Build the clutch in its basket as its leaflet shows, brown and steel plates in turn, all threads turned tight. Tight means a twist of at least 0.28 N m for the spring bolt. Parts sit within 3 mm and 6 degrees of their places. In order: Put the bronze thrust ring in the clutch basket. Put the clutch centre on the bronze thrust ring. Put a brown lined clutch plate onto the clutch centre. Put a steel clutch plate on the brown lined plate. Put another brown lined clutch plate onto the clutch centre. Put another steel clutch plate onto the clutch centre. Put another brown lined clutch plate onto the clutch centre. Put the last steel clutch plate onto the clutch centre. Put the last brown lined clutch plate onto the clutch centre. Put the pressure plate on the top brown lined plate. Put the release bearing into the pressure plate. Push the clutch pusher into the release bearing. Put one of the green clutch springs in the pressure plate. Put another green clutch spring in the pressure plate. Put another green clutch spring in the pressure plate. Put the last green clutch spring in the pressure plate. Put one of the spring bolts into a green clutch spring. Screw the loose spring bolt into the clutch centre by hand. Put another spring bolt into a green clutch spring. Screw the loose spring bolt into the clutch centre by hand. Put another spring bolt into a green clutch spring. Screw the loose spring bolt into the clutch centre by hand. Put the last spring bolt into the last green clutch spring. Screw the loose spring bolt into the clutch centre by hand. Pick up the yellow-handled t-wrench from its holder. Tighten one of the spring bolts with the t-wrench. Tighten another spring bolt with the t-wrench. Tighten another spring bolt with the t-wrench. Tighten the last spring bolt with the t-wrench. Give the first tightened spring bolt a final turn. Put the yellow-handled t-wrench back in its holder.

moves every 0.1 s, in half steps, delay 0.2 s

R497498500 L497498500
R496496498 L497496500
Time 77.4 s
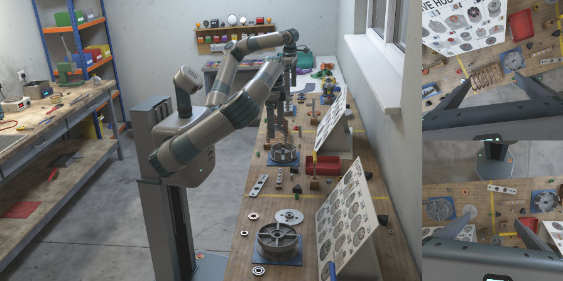C524 R550668628500600500541500591128e511615554 L587663746500600500460500409128e519617793

R496490498e503494500 L497490500e503492498
R496482498e503484500 L496480498e503482498
R497472500e503474500 L496470498e503472498
R497462500e504464502 L496460498e504464499
R497454500e504456502 L497452500e504454499
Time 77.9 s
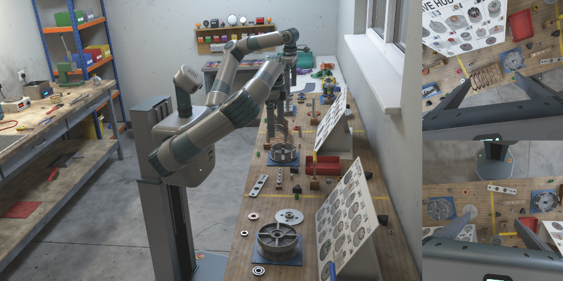C524 R550666628500600500541500591128e510614554 L587662746500600500460500409128e519616793

R497444500e501448502 L497444500e503446498
R496438498e501446504 L497438500e502442496
R496434498e501446504 L496434498e501442494
R496440498e502448503 L496438498e502446496
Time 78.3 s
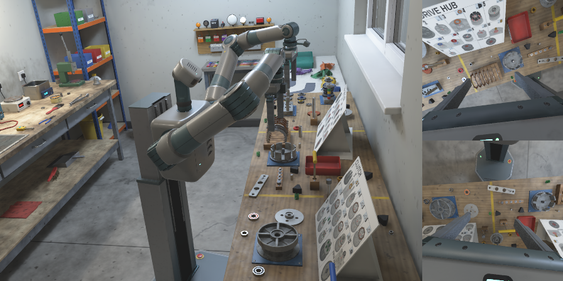C524 R550658628500600500541500591128e510604554 L587653746500600500460500409128e519606793

R497446500e502450503 L496444498e503448498
R497448500e504452502 L497448500e504450499
R497446500e504450502 L497448500e503448498
R497446500e503450500 L497446500e503448498
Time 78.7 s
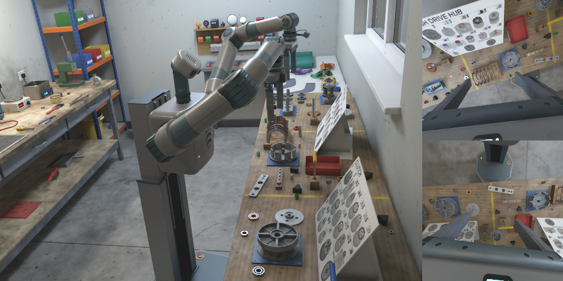C524 R550648628500600500541500591128e510597555 L587644746500600500460500409128e519599792

R496448498e503450500 L496446498e502448499
R496446498e503450500 L496444498e503448498
R496448498e503450500 L496446498e504448499
R497446500e504448502 L496444498e503448498
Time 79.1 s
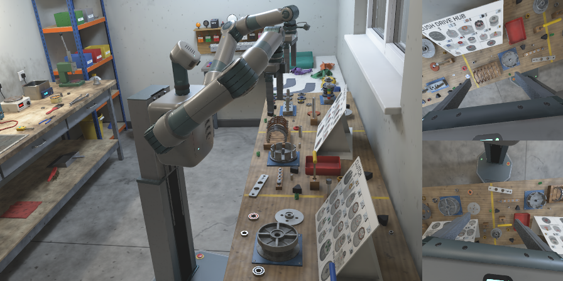C524 R550639628500600500541500591128e510588555 L587635746500600500460500409128e519590792

R497448500e504450502 L496446498e504448499
R497444500e502448503 L496444501e503446498
R496446498e503450500 L496446501e502448499
R496448498e503450500 L496448498e503448500
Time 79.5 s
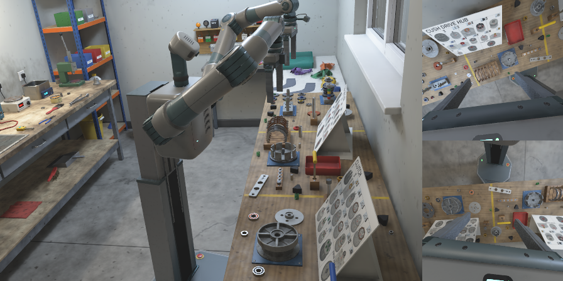C524 R550630628500600500541500591128e510579555 L587626746500600500460500409128e519580792

R496448498e503450500 L496446498e504448499
R497446500e504448502 L496444498e503446498
R497444500e502448503 L497442500e503446498
R494446499e504450502 L496446498e503448498
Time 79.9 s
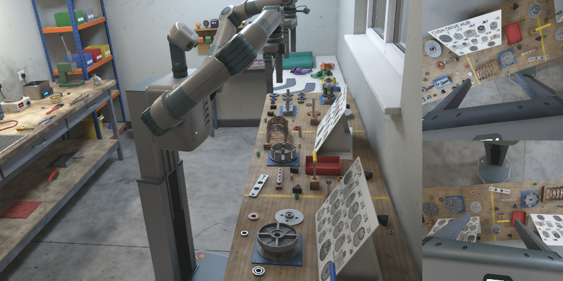C524 R550621628500600500541500591128e510570554 L587617746500600500460500409128e519571793

R494448499e503450500 L496448498e504450499
R496446498e503450500 L496446498e504448499
R496446498e504448502 L497446500e504448499
R496442498e502448503 L497442500e503444498
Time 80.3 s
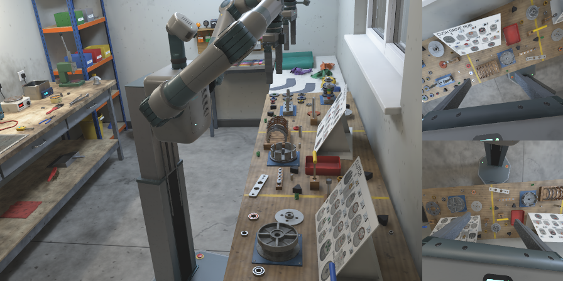C524 R550612628500600500541500591128e510560555 L587608746500600500460500409128e519562793

R496444498e502450503 L496444498e503446498
R497446500e504452502 L494446499e503448498
R497448500e504452502 L494448499e504450499
R497448500e504450502 L496448498e504448499
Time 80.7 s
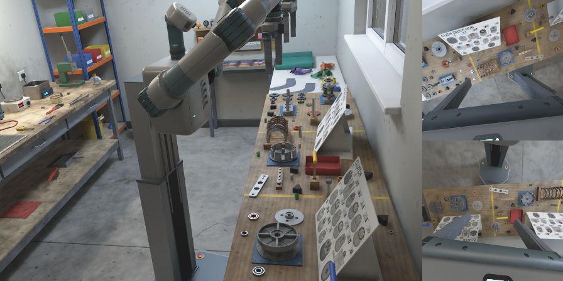C524 R550602628500600500541500591128e510551555 L587598746500600500460500409128e519553793

R496450498e503450500 L496450498e504450499
R496458498e504454499 L496456498e506452501
R496468498e504462499 L494464499e504462502
R496476498e504474499 L497474500e506474501
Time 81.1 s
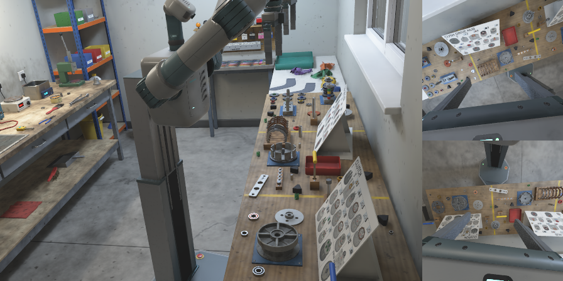C524 R550593628500600500541500591128e510542555 L587590746500600500460500409128e519544793

hold
L497492500
hold
hold
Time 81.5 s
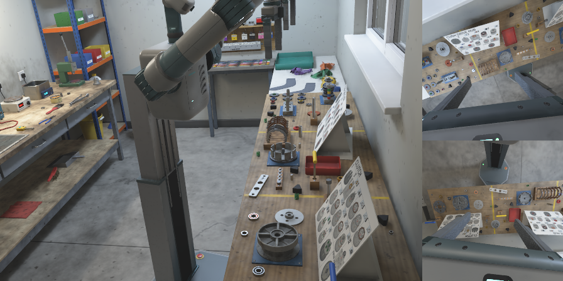C524 R550589628500600500541500591128e511537554 L587585746500600500460500409128e519539793

hold
R492508489500506500460
R487522475500514500460
R479546451500528500460
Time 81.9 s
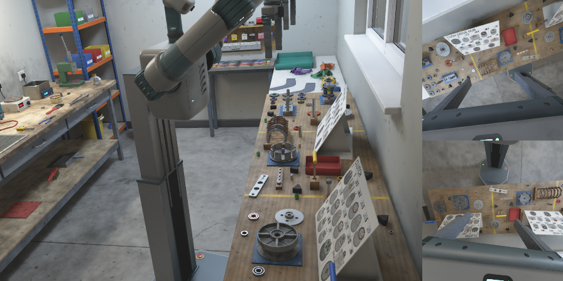C524 R550589628500600500541500591128e511537554 L587585746500600500460500409128e519539793

R471566429500540500461
R467582413500550500500
R465590407500554500500e453532418
R464592405500554500500
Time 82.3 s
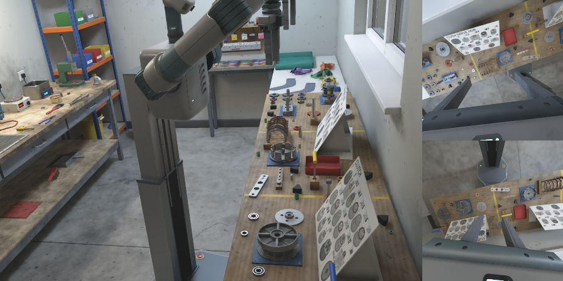C524 R547598620500600500556500583050e508539547 L587585746500600500460500409128e519539793

R465592407500554500500
R463592408500554500500
R465592407500556500500e445544427
R464592405500556500500
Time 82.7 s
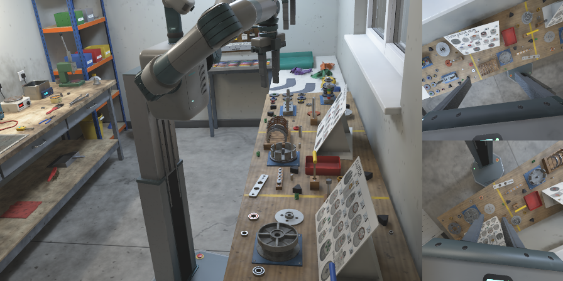C524 R542614603500600500580500560050e499545532 L587585746500600500460500409128e519539793

R464592405500556500500
R464592405500554500500
R464592405497554500500
R464592405497554500500e437554444
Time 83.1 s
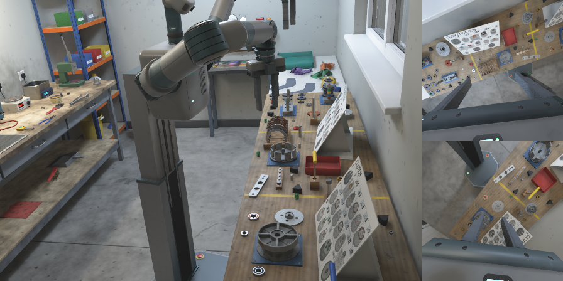C524 R536631587500600501595500530050e489554519 L587585746500600500460500409128e519539793

R465592407497554500500e435554448
R465592407500556500500e432558450
R465592407500556500500e429562453
R464592405500556500500
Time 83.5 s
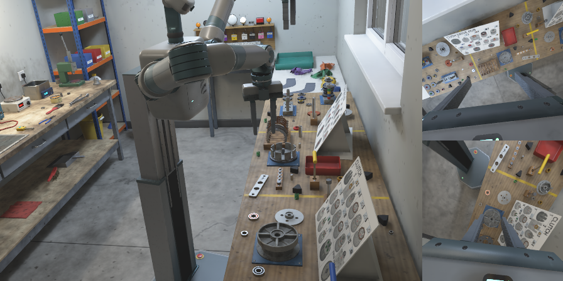C524 R530649569500600500600500493050e475566506 L587585746500600500460500409128e519539793

R464594405499554498500 L496498498
R464592405497554500500
R465592407497554500500
R465592407500556500500e436556480
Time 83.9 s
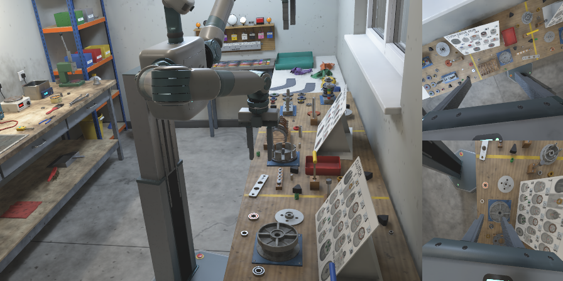C524 R525664554500600500593500464050e465575500 L587585746500600500460500409128e519539793

R465594407500556500500e436550482
R467592406499554498500
R465592407497554500500
R465592407497554500500
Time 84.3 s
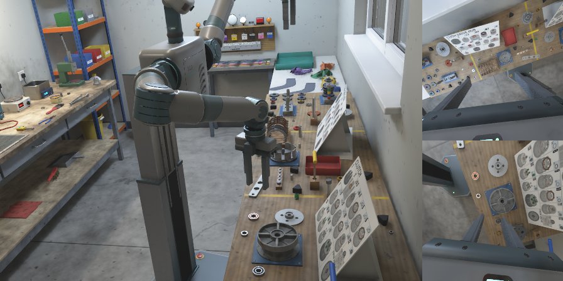C524 R520681538499600500576501435050e452585496 L587585746500600500460500409128e519539793

R466592409499556498500
R466594409499554498500e456552494
R466592409499554498500e463550500
R465592407499554498500
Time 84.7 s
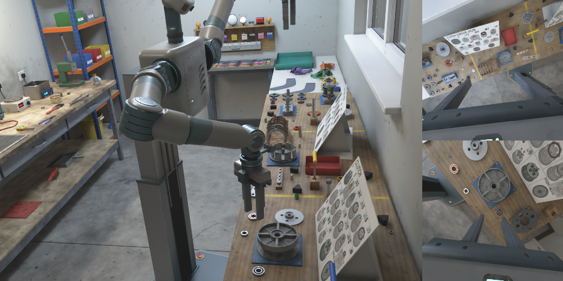C524 R514697521499600500551500414050e443594494 L587585745500600500460500409128e519539793

R467592406499556498500
R467594406497556500500
R466594409497554500500
R469594416497552500500
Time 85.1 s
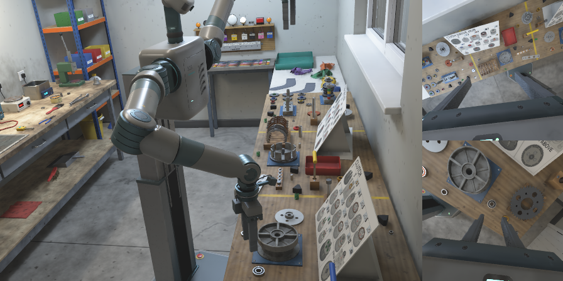C524 R508716503499600500515500401050e437604494 L586585745500600500460500409128e519539793

R472590427499550498500
R480576448499538498500e527532503
R488556469499526498500
R496530488
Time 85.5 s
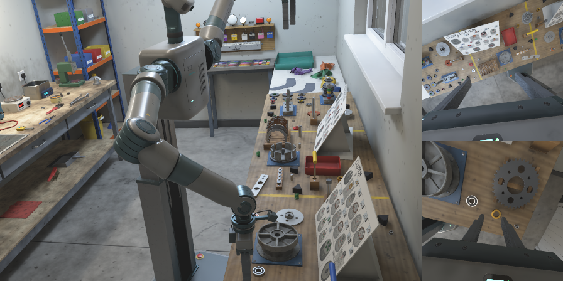C524 R504730490499600500488500401050e438609494 L587585745500600500460500409128e519539793

R499510498499506498500
R498500501
hold
hold
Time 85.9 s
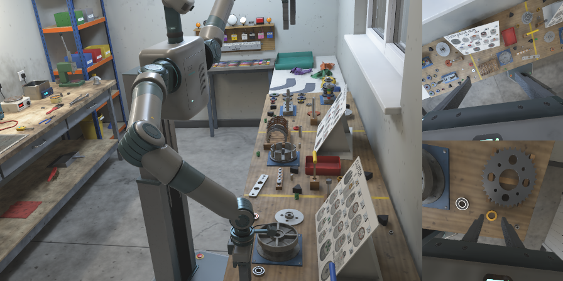C524 R503736488500600500480500402050e440612495 L587585745500600500460500409128e519539793

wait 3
R497496502
hold
hold
R498498501
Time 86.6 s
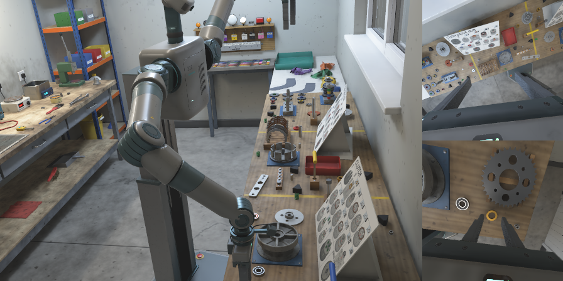C524 R503736488500600500480500402050e440611495 L587585745500600500460500409128e519539793

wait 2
R500506503
R502516503
R504528505
R505534504
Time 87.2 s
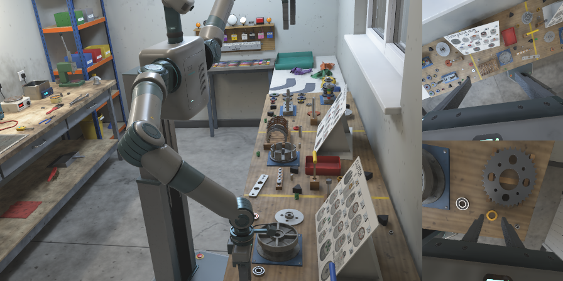C524 R503736488500600500480500402050e440611495 L587585745500600500460500409128e519539793

R502532503500500500500
R498526501
R498514501
hold
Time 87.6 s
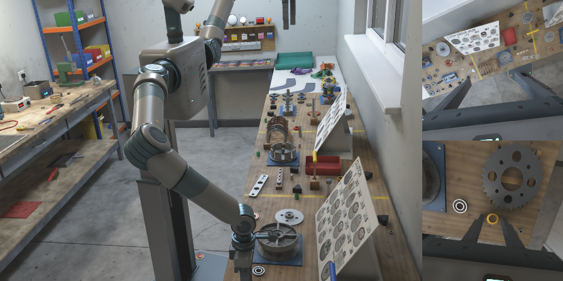C524 R504742488500600500479500402050e443615495 L587585745500600500460500409128e519539793

hold
R498498501500500500474
hold
hold
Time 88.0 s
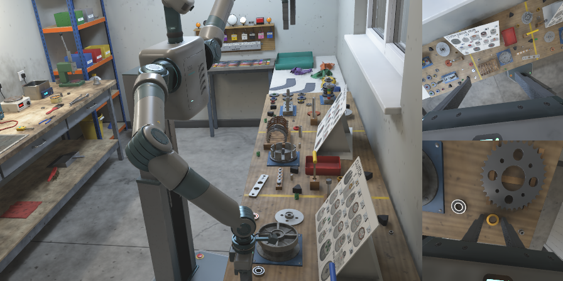C524 R504744488500600500479500402049e444616496 L586585745500600500460500409128e519539793

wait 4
R498490501
R498480501
R497466500
R498456501
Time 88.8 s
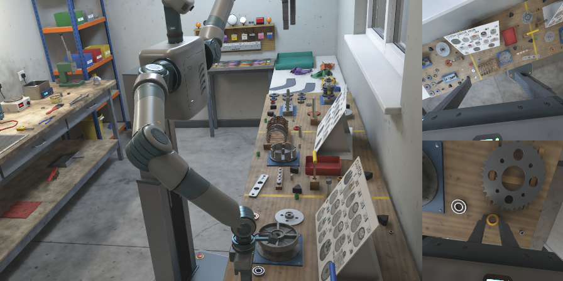C524 R504744489500600500480500402035e444616496 L587585745500600500460500409128e519539793

R498456501
R498466501
R498480501
hold
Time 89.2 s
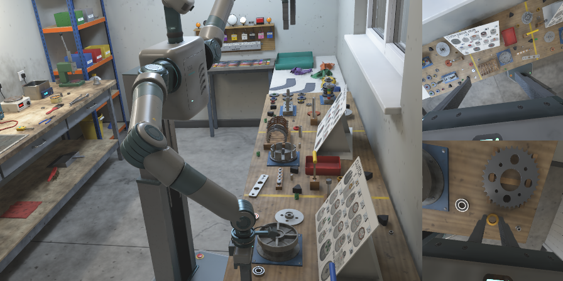C524 R504737488500600500480500402035e441613495 L587585745500600500460500409128e519539793

hold
hold
hold
hold
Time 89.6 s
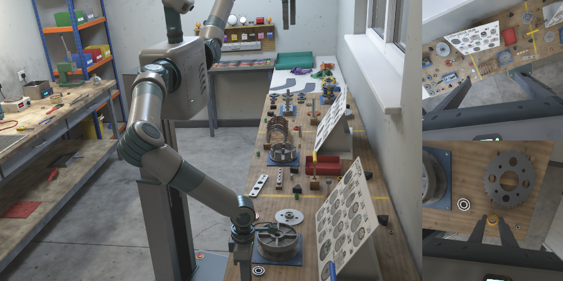C524 R504735488500600500479500402035e440612495 L587585745500600500460500409128e519539793

L495500504
L495504506500498500500
L493510510498496501500
L492518516498492504500
L488526521496490505500
L483534524496486505500e492522516
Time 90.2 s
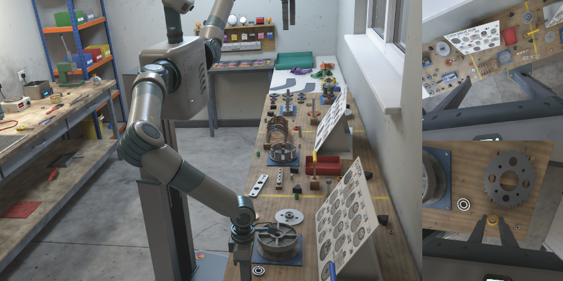C524 R504735488500600500479500402035e440612495 L586585746500600500461500408128e519539794

Re512496499 L480540527496484508500
L477548529494482509500
L475554528495482511500
L473564527494480512500
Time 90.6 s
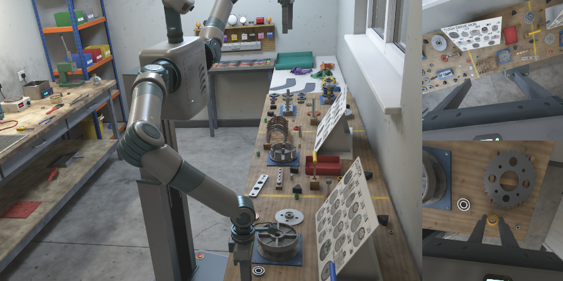C524 R504735488500600500479500402035e440611495 L584591750496600497468496405128e517544797

L469570522495480514500
L466576517495478516500
L464582511494480519500e503562528
L464588504494480519500e505570528
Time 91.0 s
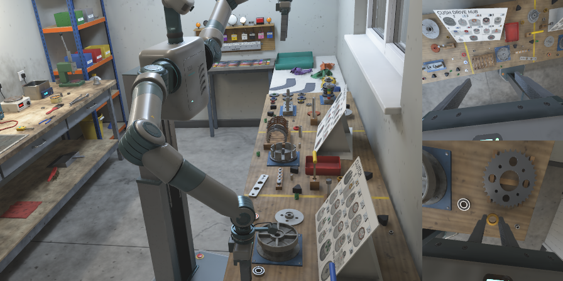C524 R504735488500600500479500402035e441611495 L580602754490599493480491403128e516553803

L462590495494482519500e513578525
L462592485495484521500e518580522
L464594474494486522500e529588516
L475598462492490520500e541596510
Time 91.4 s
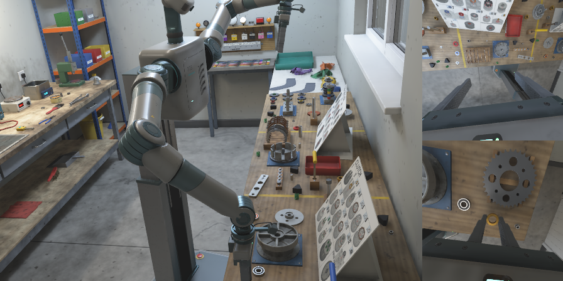C524 R504735488500600500479500402035e441611495 L574617755480597487493485401128e515564808

L493602449492496516500e556606502
L515606432490504510500e572608490
L535604418488510504500e586608480
L545598406489514498500
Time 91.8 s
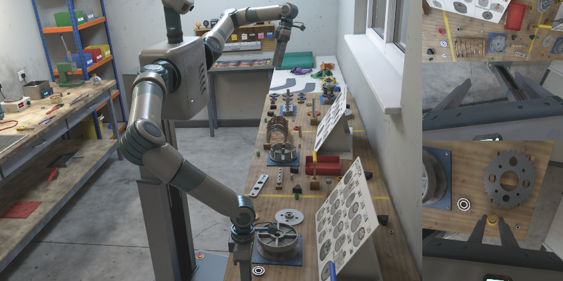C524 R504735488500600500479500402035e441611495 L570634749470593481502481402128e521580810

L550590395489518495500
L547582387491520491500e601582442
L545574381493522490500e599568436
L541564376495524489500e601550425
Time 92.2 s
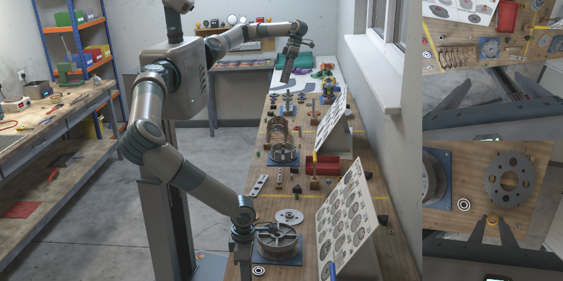C524 R504735488500600500479500402035e441610495 L578654731467592477493474404128e540602803

L539556373496526488500e601538417
L536548373499528486500e601530407
L533540378500526483500e591518407
L529532383502526482500e584508408
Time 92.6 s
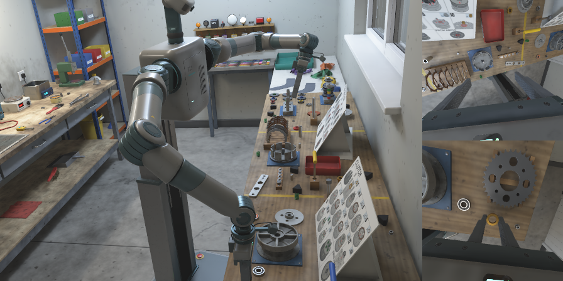C524 R504735488500600500479500402035e441611495 L585664712468592479480471406128e554608793

L525526391503526480500e579498404
L522520398506526481500e575488402
L521514403506526481500e567482405
L520510412505524479500e557476412
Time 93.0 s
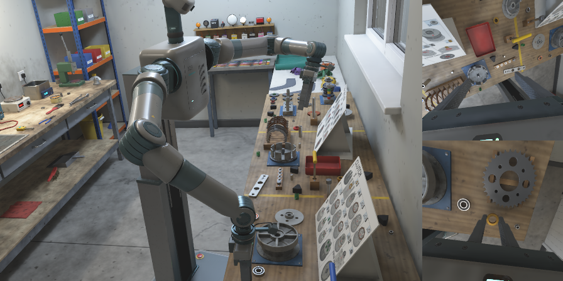C524 R504735488500600500479500402035e441610495 L591671691474595485462476411128e569610777

L519506420505522479500e549470418
L516504429506520481500e543466422
L516500439507518483500e536470427
Re506504501 L514498448505518484500e531470433
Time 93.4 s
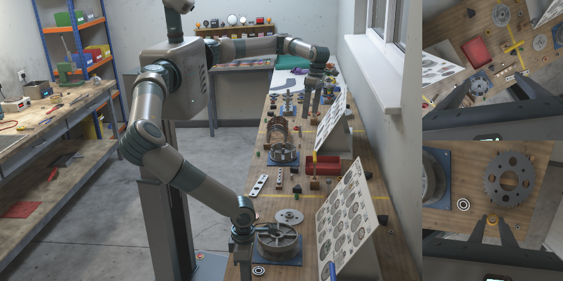C524 R504735488500600500479500402035e440611495 L595673675484598492446484417128e580606762

L513498456504516485500e524474441
L511498465505514486500e521474450
L509496471503510488500e516478457
L506496478503508490500e511482465
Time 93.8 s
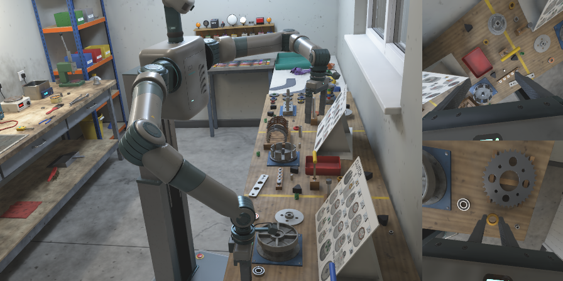C524 R504735488500600500479500402035e440611495 L598674665493600497436494423128e585601750

L504496485503506493500e508490474
Le505494484
L502498499
hold
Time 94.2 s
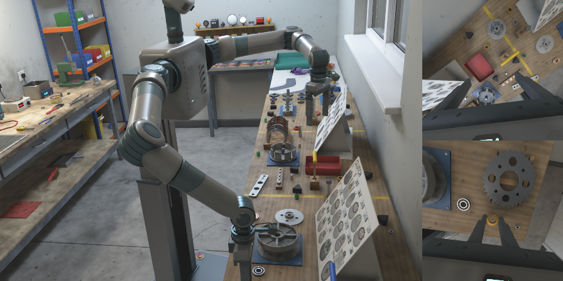C524 R504735488500600500479500402035e440611495 L600673660499600500432499427128e587597744

hold
hold
hold
hold
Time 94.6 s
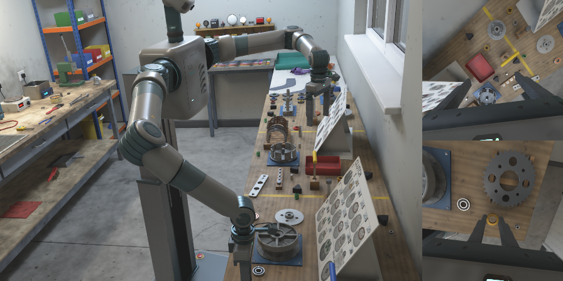C524 R504735488500600500479500402035e440610495 L600673659500600500432500427128e588597743

hold
L496496505
hold
hold
L498498504
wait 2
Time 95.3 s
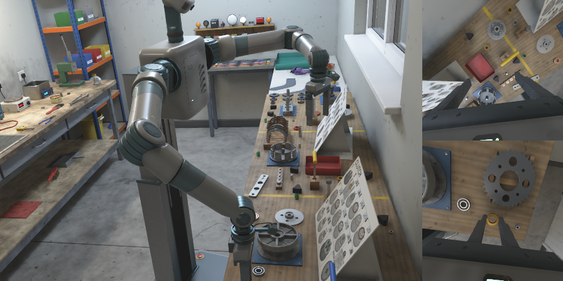C524 R504735488500600500479500402035e440610495 L600673660500600500432500427128e588596743

L505508494499500498460
L512522482499500498460
L524546461500502500460
L533566444500504500460
L542584428500504500469
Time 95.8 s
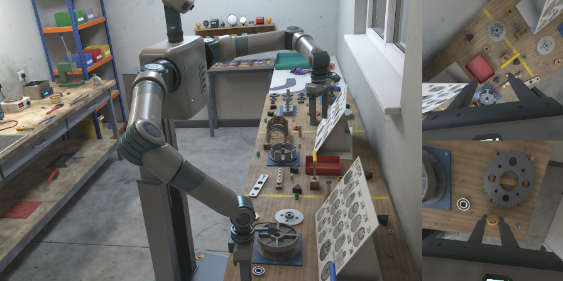C524 R504735488500600500479500402035e440610495 L602676657500600500431500427073e589598740

L547590422499504498500e515550405
L547592419499504498500e512548400
L549592420499504498500
L549590420499504498500
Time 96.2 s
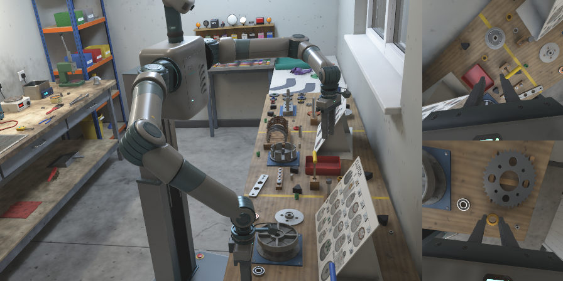C524 R504735488500600500479500402035e440610495 L609690645499600501430500429042e591605729

L549592420499504498500
L549592420498504497500
L547592419498506497500
L545594426
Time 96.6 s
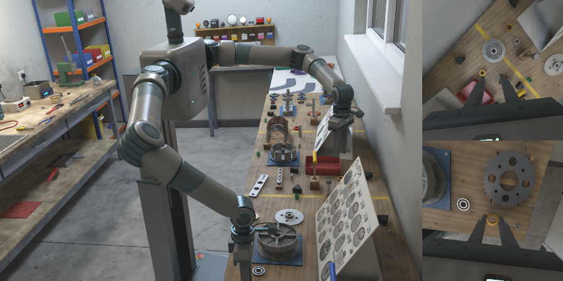C524 R504735488500600500479500402035e440611495 L617706631499600501428500430042e592614711

L539592435498504497500e465562383
L527576456
L514554475498502497500
L505530494
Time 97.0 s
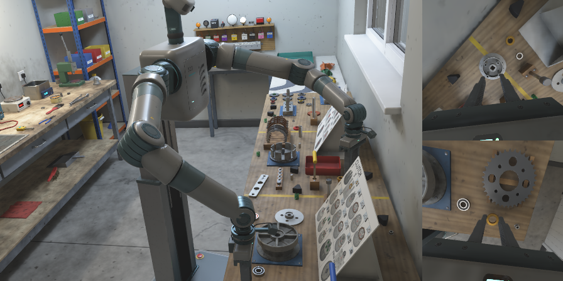C524 R504735488500600500479500402035e440611495 L625723618499600500426500432042e587626691

hold
hold
L500498503
hold
